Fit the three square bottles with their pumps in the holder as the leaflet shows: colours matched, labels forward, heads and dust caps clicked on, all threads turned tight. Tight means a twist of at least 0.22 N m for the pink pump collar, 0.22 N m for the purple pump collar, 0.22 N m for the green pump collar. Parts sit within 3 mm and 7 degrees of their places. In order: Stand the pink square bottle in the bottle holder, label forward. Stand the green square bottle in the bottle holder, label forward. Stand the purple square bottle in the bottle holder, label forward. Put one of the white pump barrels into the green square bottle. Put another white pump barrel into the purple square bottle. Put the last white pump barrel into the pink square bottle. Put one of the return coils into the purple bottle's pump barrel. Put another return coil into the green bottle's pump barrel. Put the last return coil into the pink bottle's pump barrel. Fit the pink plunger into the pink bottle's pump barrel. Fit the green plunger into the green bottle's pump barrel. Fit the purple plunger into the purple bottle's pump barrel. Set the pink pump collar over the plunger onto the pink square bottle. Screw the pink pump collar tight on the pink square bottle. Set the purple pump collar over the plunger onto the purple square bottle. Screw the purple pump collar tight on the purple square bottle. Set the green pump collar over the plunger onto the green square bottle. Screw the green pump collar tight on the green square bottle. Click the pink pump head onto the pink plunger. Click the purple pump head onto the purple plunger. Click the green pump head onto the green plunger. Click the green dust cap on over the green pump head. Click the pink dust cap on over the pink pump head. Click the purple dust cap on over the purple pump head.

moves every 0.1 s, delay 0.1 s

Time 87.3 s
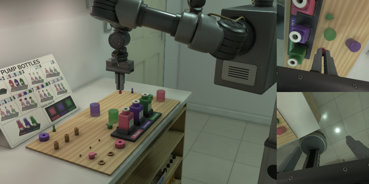C521 R574576648500600500563500578110e634494654 L480607535499600501408499540007e475516478

L512499440e497501444
L510500449e500503453
L508500459e502503463
L506501472
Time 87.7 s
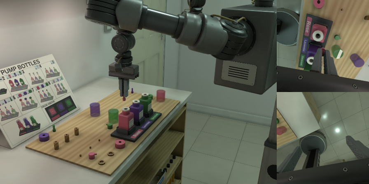C521 R574576648500600500563500578110e634494654 L485607515500600500408500540007e475516459

L504501483
L502500492
hold
L500500500
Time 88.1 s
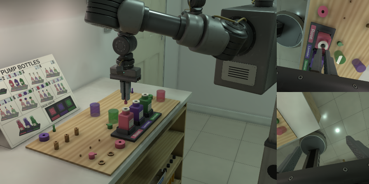C521 R574576648500600500563500578110e634494654 L486607510500600500408500540007e476517455

hold
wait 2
L500506500
L500511500
L500512499
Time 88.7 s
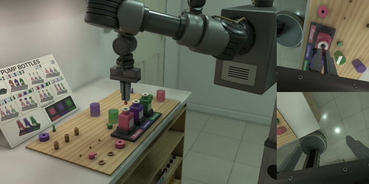C521 R574576648500600500563500578110e634494654 L486609510500600500408500540007e475518455

L500509500
L500508500
L500509500
L500511500
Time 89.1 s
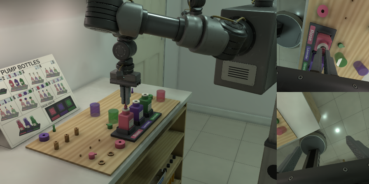C521 R574576648500600500563500578110e634494654 L486613510500600500408500540007e475520456

L500511500
L500507500
hold
hold
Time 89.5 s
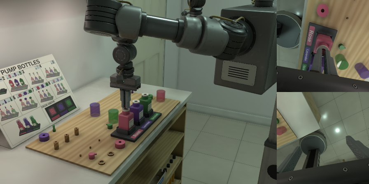C521 R574576648500600500563500578110e634494654 L486616510500600500408500540007e474522456

hold
hold
L500501500500500500513
hold
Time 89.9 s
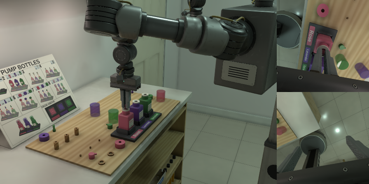C521 R574576648500600500563500578110e634494654 L486616510500600500408500540007e474522456

hold
hold
hold
hold
L500485500
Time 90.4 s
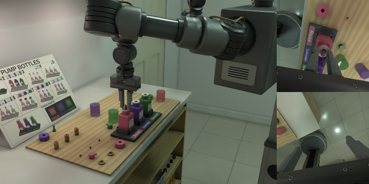C521 R574576648500600500563500578110e634494654 L486616510500600500408500540020e474522456

L499473500500500500504
L492475500500502500500
L483489501499505500500e502492498
L465503502498509501500e500499504
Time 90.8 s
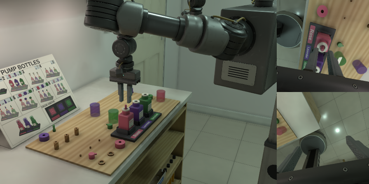C521 R575576648500600500563500578110e634494654 L484608510500600500409500542024e475518454

L450511505498513502500e498503509
L438518505497516502500e496509512
L434521506497518502500e496509519
L432525505497518503500
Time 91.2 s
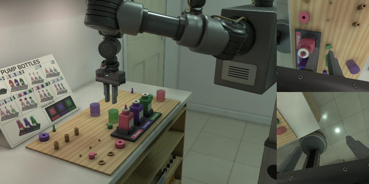C521 R574576648500600500563500578110e634494654 L465613511499600497418501557024e474520459

L431526506498518504500
L430528506498519504500
L429528506498519504500e496530535
L431527506498519504500e498536539
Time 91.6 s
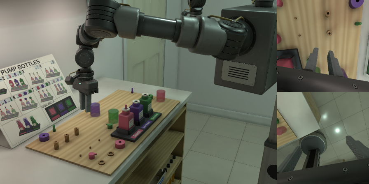C521 R574576648500600500563500578110e634494654 L439623512495600494434501575024e472528472

L436525505498517504500
L446521505499514504500
L459515505499511504500e509534542
L477510503500507503500e506528526
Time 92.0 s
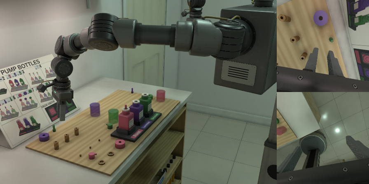C521 R574576648500600500563500578110e634494654 L415632513490599494451501587024e473542489

L489507501
hold
hold
L500500501
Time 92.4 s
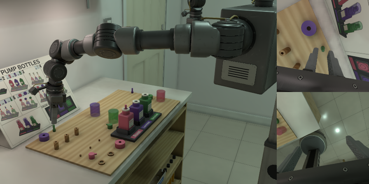C521 R574576648500600500563500578110e634494654 L411634513488599494455500589024e474546493

hold
hold
L500505500
L500509500
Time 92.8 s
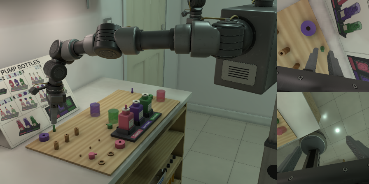C521 R574576648500600500563500578110e634494654 L411634514488599494455500589024e474547494

L501514500
L500515500
L500512500
L500508500
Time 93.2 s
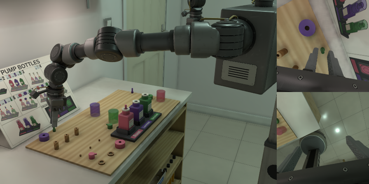C521 R574576648500600500563500578110e634494654 L411639514488599494455500589024e475551496

hold
hold
hold
L500500500500500500476
hold
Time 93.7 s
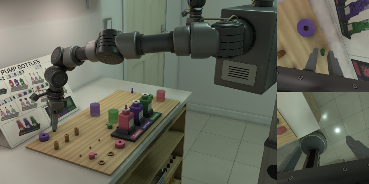C521 R574576648500600500563500578110e634494654 L411641514488599494455500589024e475552496

hold
hold
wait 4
L500498500
L500496500
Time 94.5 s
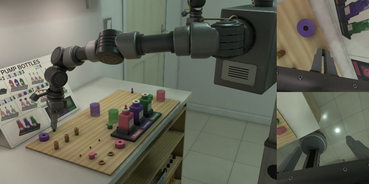C521 R574576648500600500563500578110e634494654 L411641514488599494455500589007e475552496

L501492500
L503489501
L512484503
L525481507
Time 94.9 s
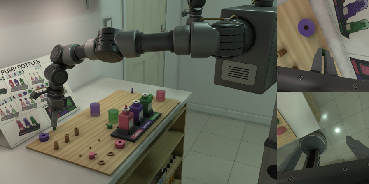C521 R574576648500600500563500578110e634494654 L412638514488599494455500589007e474548492

L541474514
L554471518
L562468521e497471475
L563469521e501466489
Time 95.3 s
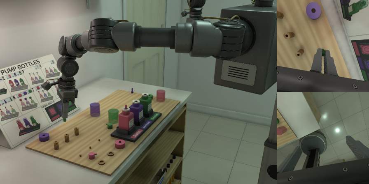C521 R574576648500600500563500578110e634494654 L427628520487599494455499589007e471536478

L564469522e504461501
L564470521e506462508
L564472521e507467513
L564476521e509471520
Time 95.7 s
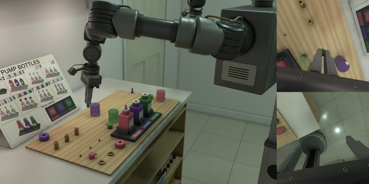C521 R574576648500600500563500578110e634494654 L451616529486599495455499590007e473522480

L564480521e511471524
L564484521e513475530
L565488521
L565492522e516484539
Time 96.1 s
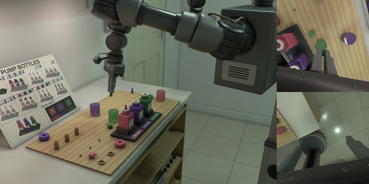C521 R574576648500600500563500578110e634494654 L475608539487599495455499590007e477513490

L562496521e520483543
L561499520e522487545
L551502516e518495537
L538502513
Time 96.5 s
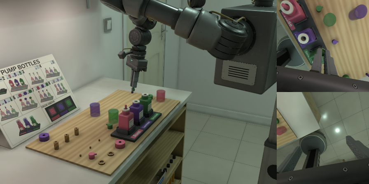C521 R574576648500600500563500578110e634494654 L498607548487599494455499589007e484508506

L521501507
hold
hold
hold
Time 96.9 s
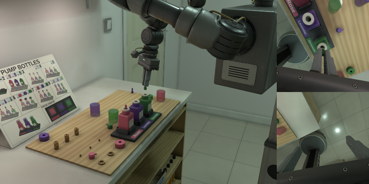C521 R574576648500600500563500578110e634494654 L506607550487599494455500589007e486508510

L500500500
hold
hold
L500506500
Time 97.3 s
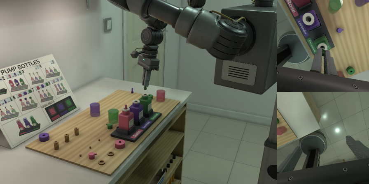C521 R574576648500600500563500578110e634494654 L506607551488599494455500589007e486508510

L500511500
L500513500
L500510500
L500509500
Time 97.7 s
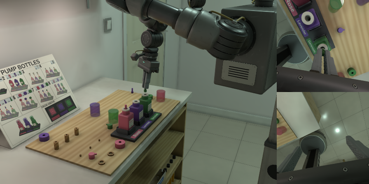C521 R574576648500600500563500578110e634494654 L506611551488599494455500589007e485511512

L500509500
L500511500
L500511500
hold
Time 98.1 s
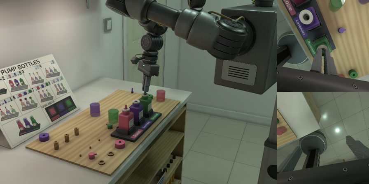C521 R574576648500600500563500578110e634494654 L506615551488599494455500589007e485514513

hold
hold
L500501500500500500513
hold
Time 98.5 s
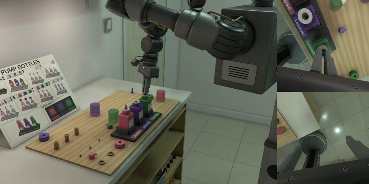C521 R574576648500600500563500578110e634494654 L506616551488599494455500589007e485515513

hold
hold
hold
hold
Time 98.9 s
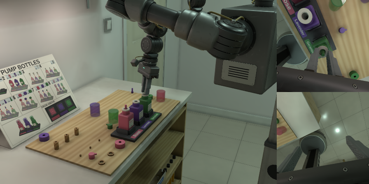C521 R574576648500600500563500578110e634494654 L506616551488599494455500589020e485515513

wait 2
L500488500
L500478501500501500504
L498479508500505501500
L497492518499510502500
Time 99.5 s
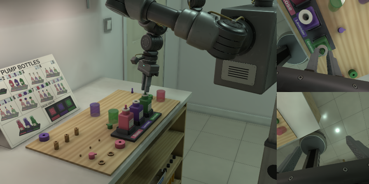C521 R574576648500600500563500578110e634494654 L506611551487599494456500590024e485511512

L493504535499518503500e516501526
L490510550499526504500e521505534
L487515562499532506500e525510540
L487519567500535507500e527516541
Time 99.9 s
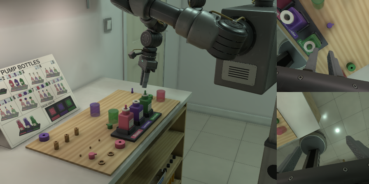C521 R574576648500600500563500578110e634494654 L502612565482598497481500598024e492512524

L487523570501537507500e528520540
L487525571502538507500e527524536
L487526571503537506500e524529531
L488526572504537506500e521537527
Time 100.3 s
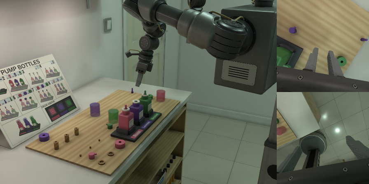C521 R574576648500600500563500578110e634494654 L496621592475596507530501595024e502522539

L488524571505537506500e516545521
L489522568506535506500e516547518
Re501500500 L491518556505529504500e516544515
L494514541504522503500e517533511
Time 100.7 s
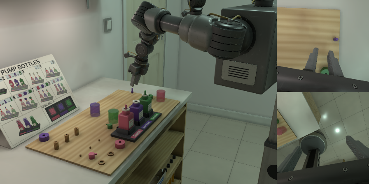C521 R574576648500600500563500578110e634494654 L491630618476594524570500572024e509539547

L496509524503513502500e511521508
L498506511e505514504
L500503503
L500502500501501500500
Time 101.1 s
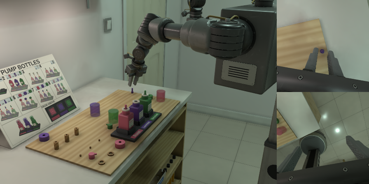C521 R574576648500600500563500578110e634494654 L489633627478593530580500560024e513545549

hold
hold
hold
L501504501500509500500
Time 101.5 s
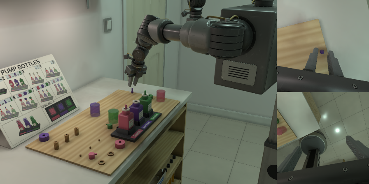C521 R574576648500600500563500578110e634494654 L489634627478593530581500559024e512545549

L501509501500517500500
L500514500500516500500
L500515500
L500512500e501514499
